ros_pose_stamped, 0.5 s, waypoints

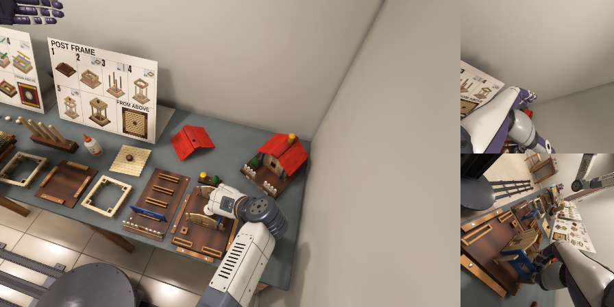R 561 -384 94, 44 16 -88, -29 96 3, 1, tips 15 39 125, 23 55 125, 7 55 126, -10 40 63, -21 39 57. L 547 37 542, 18 -98 1, -93 -17 33, 96, tips 15 12 123, 21 -106 124, 4 -106 125, -13 -107 122, -28 -104 102. Base. Camera 328 -521 766, 49 26 -83, 51 -86 3
right_pose: {position: {x: 0.5613, y: -0.3840, z: 0.0944}, orientation: {x: -0.136, y: 0.961, z: 0.051, w: 0.234}}
right_gripper: {position: 0.0010}
right_thumb: {thumb_x: 0.0146, thumb_y: 0.0389, thumb_z: 0.1248}
right_index: {index_x: 0.0232, index_y: 0.0552, index_z: 0.1253}
right_middle: {middle_x: 0.0066, middle_y: 0.0545, middle_z: 0.1258}
right_ring: {ring_x: -0.0098, ring_y: 0.0401, ring_z: 0.0632}
right_little: {little_x: -0.0214, little_y: 0.0393, little_z: 0.0572}
left_pose: {position: {x: 0.5469, y: 0.0368, z: 0.5423}, orientation: {x: 0.608, y: -0.351, z: 0.463, w: 0.541}}
left_gripper: {position: 0.0960}
left_thumb: {thumb_x: 0.0150, thumb_y: 0.0120, thumb_z: 0.1231}
left_index: {index_x: 0.0211, index_y: -0.1056, index_z: 0.1242}
left_middle: {middle_x: 0.0040, middle_y: -0.1062, middle_z: 0.1253}
left_ring: {ring_x: -0.0126, ring_y: -0.1069, ring_z: 0.1215}
left_little: {little_x: -0.0281, little_y: -0.1044, little_z: 0.1022}
base: {forward: 0.0000, left: 0.0000, turn_left: 0.000}

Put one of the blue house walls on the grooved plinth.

right_pose: {position: {x: 0.5608, y: -0.3836, z: 0.0793}, orientation: {x: -0.134, y: 0.961, z: 0.041, w: 0.238}}
right_gripper: {position: 0.0000}
right_thumb: {thumb_x: 0.0143, thumb_y: 0.0431, thumb_z: 0.1236}
right_index: {index_x: 0.0235, index_y: 0.0539, index_z: 0.1251}
right_middle: {middle_x: 0.0064, middle_y: 0.0527, middle_z: 0.1245}
right_ring: {ring_x: -0.0099, ring_y: 0.0402, ring_z: 0.0630}
right_little: {little_x: -0.0211, little_y: 0.0393, little_z: 0.0577}
left_pose: {position: {x: 0.5467, y: 0.0367, z: 0.5423}, orientation: {x: 0.608, y: -0.351, z: 0.463, w: 0.541}}
base: {forward: 0.0001, left: -0.0005, turn_left: 0.000}
